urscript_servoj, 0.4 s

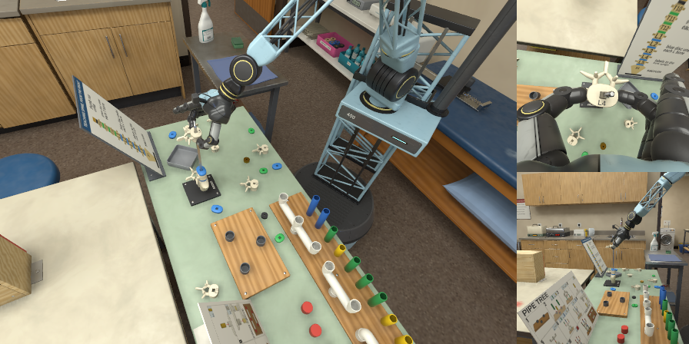R joints 18 26 -16 113 42 6 40, 706 -393 317, 50 -34 -80, -39 -91 14, 45, tips 0 -37 159, 30 108 170, 0 32 161, -30 98 176. Torso joints 502. Base. Camera 1106 129 934, -53 -34 -78, -62 78 8
servoj([0.3085, 0.4539, -0.2729, 1.9777, 0.7363, 0.1044, 0.7043])
rq_move(179)
set_thumb([0.000, -0.037, 0.159])
set_index([0.030, 0.108, 0.170])
set_middle([0.000, 0.032, 0.161])
set_ring([-0.030, 0.098, 0.176])
set_torso([0.502])
set_base([0.000, 0.000, 0.0000])

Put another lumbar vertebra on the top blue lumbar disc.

servoj([0.4192, 0.4433, -0.1401, 1.9992, 0.7566, 0.0355, 0.6611])
rq_move(204)
set_thumb([0.000, -0.034, 0.158])
set_middle([0.000, 0.026, 0.159])
set_base([0.000, 0.000, -0.0001])
